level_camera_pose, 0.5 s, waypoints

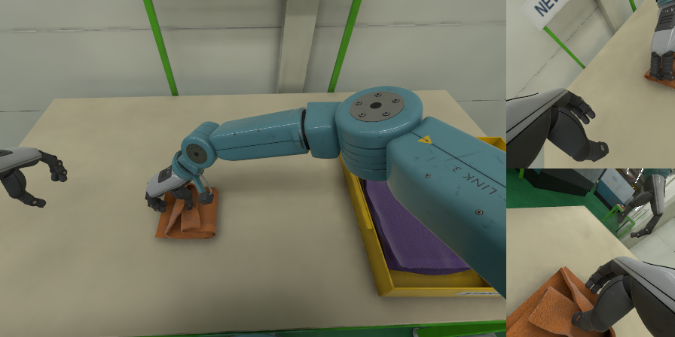R -191 518 291, 0 100 -1, -100 0 -2, 46, tips 16 13 124, 21 75 125, 4 75 125. L -421 421 277, -1 100 -1, -13 -1 -99, 47, tips 15 -16 124, 21 -78 125, 4 -77 125. Base. Head -5 52. Camera 555, 0 79 62, 100 0 0
R452630323500600499400500498046t500500500i500500500m500500500 L395605319499600499487499401047t500500500i500500500m500500500 B500500500 E500500

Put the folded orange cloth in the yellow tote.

R461621323493600500400493497041t500505500 L395605319499600499487499401046i499499501 E501500
